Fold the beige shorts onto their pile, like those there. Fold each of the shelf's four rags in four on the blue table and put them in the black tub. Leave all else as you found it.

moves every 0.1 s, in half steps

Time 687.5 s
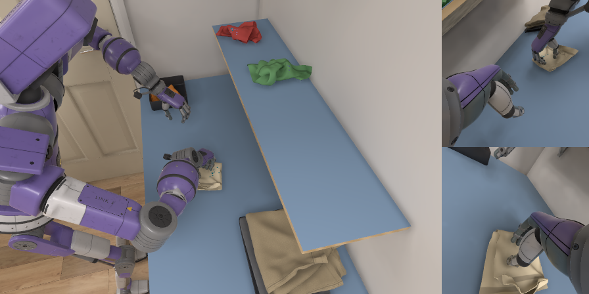C550 R477730417501600501546499589033t512512624i521560625m504561625r487562621e457660324 L450704462500600500402500522040t515481624i521426626m504426626r487425622e368628505

hold
hold
Rt500495500
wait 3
R498498498
R498490498
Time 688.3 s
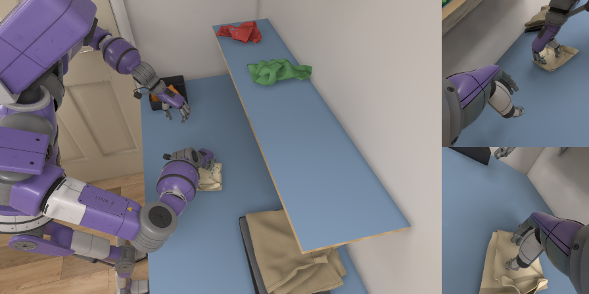C550 R477730417501600501546499589040t511505624i521561625m504561625r487562621e457660324 L451704462500600500402500522040t515481624i521426626m504426626r487425622e368628505

R500484498
R500482498500502502500
R499482496498504502500
R497484493496506501500
R497492495
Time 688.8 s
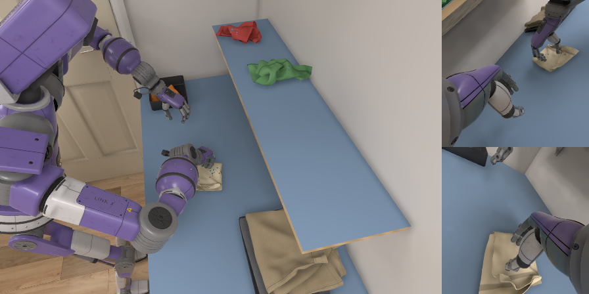C550 R477726416500600499549501587042t511504624i521561625m504561625r487562621e458659322 L451704462500600500402500522040t515481624i521426626m504426626r487425622e368628505

R498498498
hold
hold
R498500498500504502500t504505500i500498500m500498500r500498500
R497498495498506502500t504511500i500497500m500497500r500497500
R498498491498508502500t503514500
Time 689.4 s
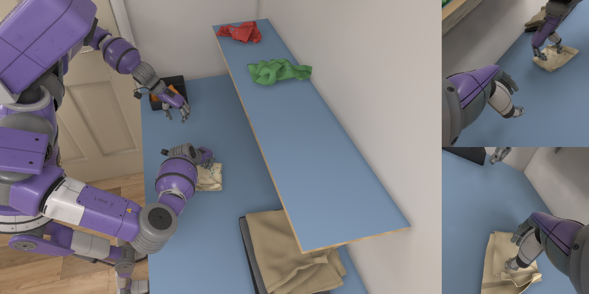C550 R476725415499600498551502586036t514508624i521560625m504559625r487561621e458659322 L451704462500600500402500522040t515481624i521426626m504426626r487425622e368628505

R498498489498510502500t501516500m500499500
R496502487498510502500t501516500e501498496
R494502487498510502500t500514500
R494504487498510502500t500508500
R494506489498508502500t501509497i500494498m500497499
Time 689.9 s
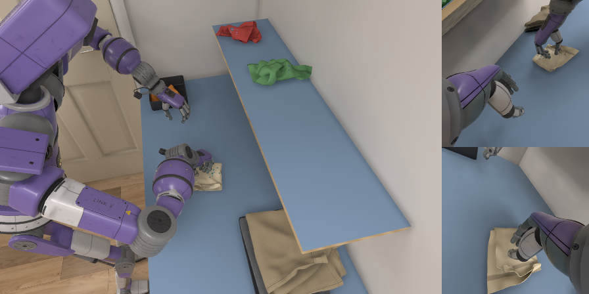C550 R475726412497600496559505581013t515530624i521558625m504558625r487559621e457659320 L451704462500600500402500522040t515481624i521426626m504426626r487425622e368628505

R496510491t500502500i500500501m500500501
R497512493498502500500t500504499i500499500m500499500
R499510496t501513497i500495498m500497499
R498506500t500502501i500502500m500501500
R500504500t500504499i500498499m500499499
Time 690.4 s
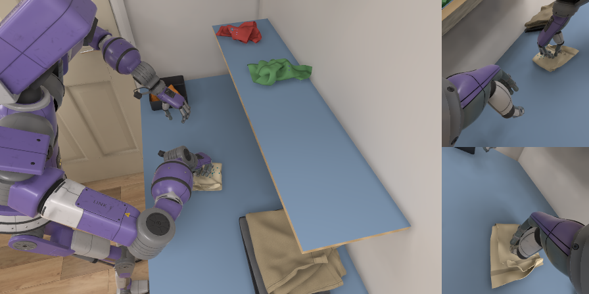C550 R474728410497600495561506579000t516541622i521554624m504556625r487559621e456660320 L451704462500600500402500522040t515481624i521426626m504426626r487425622e368628505

Rt499494502i500505502m500503501
R500500500
Ri500503501
hold
R500506500
